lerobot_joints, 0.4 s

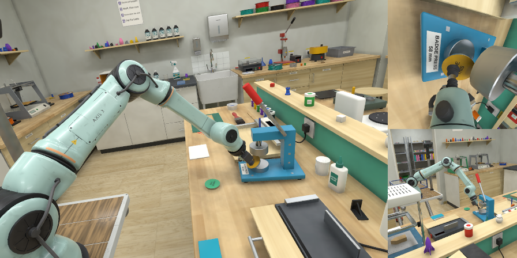R joints -64 61 -28 85 28 10 101, 825 365 921, 52 17 -84, 79 26 55, 0. Camera 605 -379 1423, 1 92 -39, 99 -7 -13
{"j1.pos": -63.8, "j2.pos": 61.3, "j3.pos": -27.6, "j4.pos": 85.3, "j5.pos": 27.5, "j6.pos": 9.7, "j7.pos": 101.3, "grip.pos": 0}

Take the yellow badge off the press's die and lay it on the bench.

{"j1.pos": -64.3, "j2.pos": 58.2, "j3.pos": -26.9, "j4.pos": 88.5, "j5.pos": 27.3, "j6.pos": 13.9, "j7.pos": 100.6, "grip.pos": 0}
